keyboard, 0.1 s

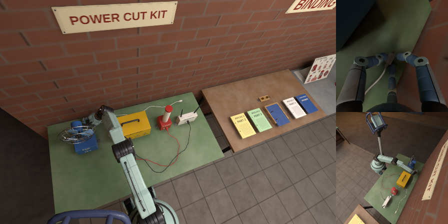R -395 1236 511, -63 78 -5, -41 -28 87, 25, tips 0 -21 146, 18 10 147, -17 11 146. Base. Camera 1256, 15 87 47, 99 -17 0

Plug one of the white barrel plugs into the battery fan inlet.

> x1 thumb 0 2 0 index -2 -1 0 middle 2 -2 0
